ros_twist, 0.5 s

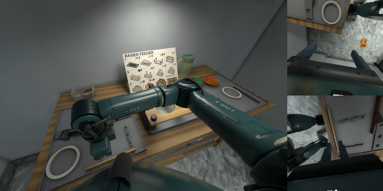R 289 94 123, 1 -1 -100, 97 23 0, 23. L 242 413 278, 1 0 -100, -98 -18 -1, 110. Base. Head -10 42. Camera 112 -13 534, 73 -12 -67, -17 -99 0

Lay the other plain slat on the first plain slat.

right_twist: {linear: {x: -0.008, y: 0.007, z: -0.048}, angular: {x: 0.00, y: 0.00, z: 0.00}}
right_gripper: {position: 0.023}
left_twist: {linear: {x: 0.000, y: 0.000, z: 0.000}, angular: {x: 0.00, y: 0.00, z: 0.00}}
left_gripper: {position: 0.110}
cmd_vel: {linear: {x: 0.000, y: 0.000}, angular: {z: 0.000}}
head: {pan: 0.00, tilt: 0.00}
